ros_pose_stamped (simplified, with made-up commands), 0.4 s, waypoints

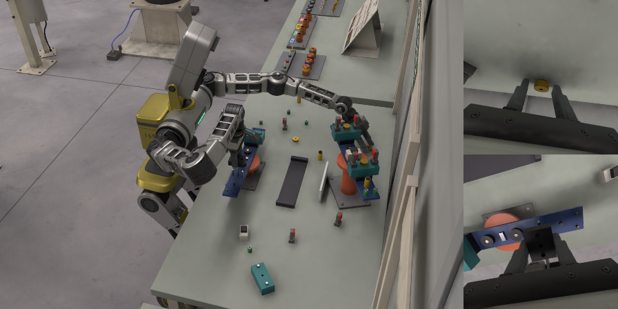R 283 -105 1013, 0 0 -100, 0 -100 0, 43. L 733 264 869, 59 -16 -79, 25 97 -1, 42. Base. Camera 743 -1414 2206, -26 72 -64, 95 30 -5
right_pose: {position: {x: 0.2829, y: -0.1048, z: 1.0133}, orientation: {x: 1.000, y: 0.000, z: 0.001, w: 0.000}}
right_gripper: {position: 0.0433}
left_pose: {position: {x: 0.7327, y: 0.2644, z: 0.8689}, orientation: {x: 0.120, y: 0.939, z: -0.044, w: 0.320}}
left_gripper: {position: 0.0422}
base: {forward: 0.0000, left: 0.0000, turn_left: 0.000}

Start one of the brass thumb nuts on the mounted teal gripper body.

right_pose: {position: {x: 0.2829, y: -0.1049, z: 1.0085}, orientation: {x: 1.000, y: 0.005, z: 0.001, w: 0.000}}
right_gripper: {position: 0.0333}
left_pose: {position: {x: 0.7328, y: 0.2644, z: 0.8683}, orientation: {x: 0.120, y: 0.939, z: -0.043, w: 0.320}}
base: {forward: -0.0003, left: 0.0000, turn_left: 0.000}
